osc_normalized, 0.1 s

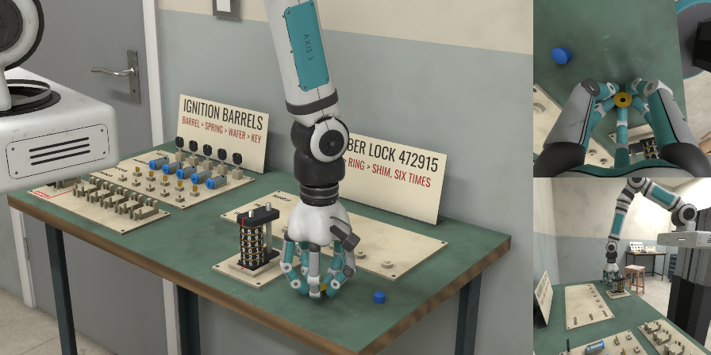R 488 -114 9, 0 0 -100, -38 93 0, 28, tips 0 -21 147, 21 -7 147, 13 17 147, -13 18 147, -19 -6 147. Base. Camera -225 -894 593, 58 74 -35, 78 -62 -1

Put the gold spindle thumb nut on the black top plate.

[0.000, 0.000, 0.000, 0.000, 0.000, 0.000, 0.87, 0.000, 0.020, -0.012, -0.034, 0.006, -0.020, -0.022, -0.024, -0.019, 0.019, -0.025, -0.019, 0.035, 0.007, -0.019, 0.000, 0.000, 0.000]
